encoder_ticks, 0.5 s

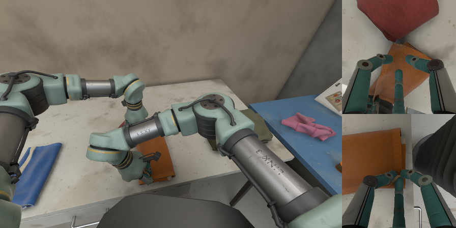R joints 87 -20 -105 91 -134 119 87, 342 124 820, 14 -31 -94, -94 24 -22, 3, tips 0 -14 148, 13 4 148, -2 1 139. L joints 95 35 -107 92 -114 92 19, 532 202 840, -1 3 -100, 98 -17 -2, 30, tips 0 23 147, 20 -12 147, -20 -12 146. Torso joints 309. Base. Head 6 42. Camera 110 11 1351, 74 8 -67, 10 -99 0
3043,1825,858,3082,524,3397,3042,3,0,-14,148,13,4,148,-2,1,139,3124,2441,825,3095,745,3091,2267,30,0,23,147,20,-12,147,-20,-12,146,309,0,0,2048,2116,2526

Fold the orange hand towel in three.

3043,1825,858,3083,524,3397,3042,2,0,-10,146,9,5,147,7,-4,132,3131,2435,813,3097,738,3108,2277,29,0,17,147,25,-15,147,-16,-10,147,309,0,0,2048,2116,2526
